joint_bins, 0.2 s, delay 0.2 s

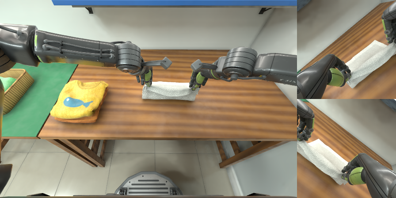R joints 107 58 -109 121 -118 58 -111, 480 -195 93, 0 10 -99, 100 8 0, 0, tips 14 39 125, 22 53 127, 1 51 125, -12 47 122, -28 49 109. L joints 106 24 -108 108 63 -60 86, 495 -1 93, -2 -10 -99, -98 19 0, 0, tips 18 -43 123, 21 -57 126, 4 -53 124, -12 -49 121, -28 -50 110. Torso joints 306. Base. Head 0 52. Camera 98 -1 488, 62 0 -78, 0 -100 0

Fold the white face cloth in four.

127 127 128 125 128 127 127 0 128 128 128 128 128 128 128 128 128 128 128 128 128 128 128 127 127 128 125 128 129 126 0 128 128 128 128 128 128 128 128 128 128 128 128 128 128 128 128 128 128 128 128 128
